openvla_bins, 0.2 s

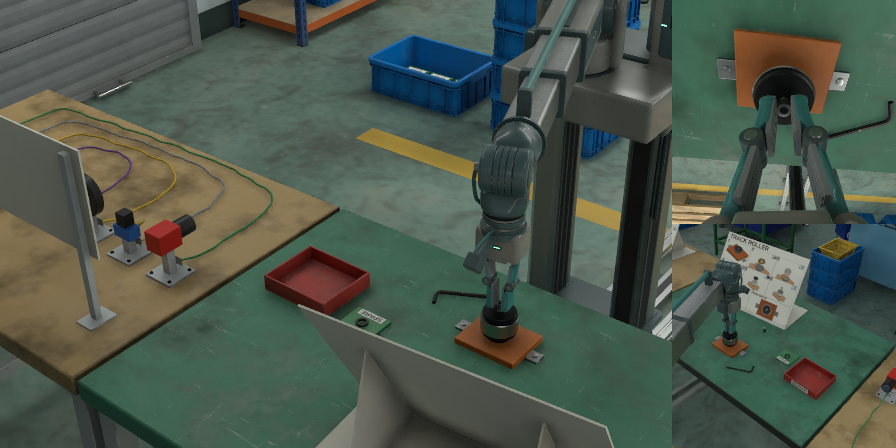R 256 115 1660, 4 85 53, -85 -25 47, 12. Base. Camera 1077, -4 -85 -53

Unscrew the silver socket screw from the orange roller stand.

128 129 129 128 128 128 16 128 128 128
